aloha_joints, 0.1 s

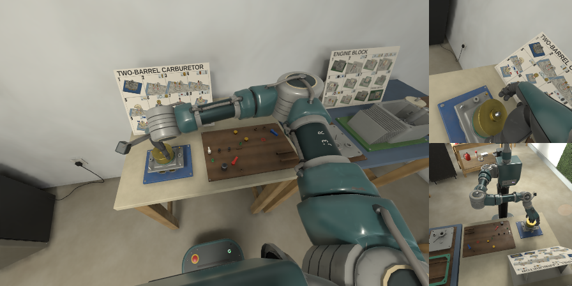R joints 91 19 -96 113 53 -70 72, 471 128 117, 0 1 -100, 86 50 1, 83, tips 15 -3 124, 24 96 125, 6 96 125, -10 40 66, -21 39 59. Torso joints 686. Base. Head -10 52. Camera 128 -15 552, 60 -11 -79, -17 -98 0
[1.594, 0.331, -1.674, 1.975, 0.932, -1.218, 1.262, 0.87, 0.015, -0.003, 0.124, 0.024, 0.096, 0.125, 0.006, 0.096, 0.125, -0.010, 0.040, 0.066, -0.021, 0.039, 0.059, 0.686, 0.000, 0.000, 0.000, -0.175, 0.908]

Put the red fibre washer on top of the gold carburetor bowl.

[1.626, 0.332, -1.640, 1.979, 0.984, -1.243, 1.243, 0.87, 0.015, -0.003, 0.124, 0.024, 0.096, 0.125, 0.006, 0.095, 0.125, -0.010, 0.040, 0.066, -0.021, 0.039, 0.060, 0.686, 0.000, 0.000, 0.000, -0.175, 0.908]
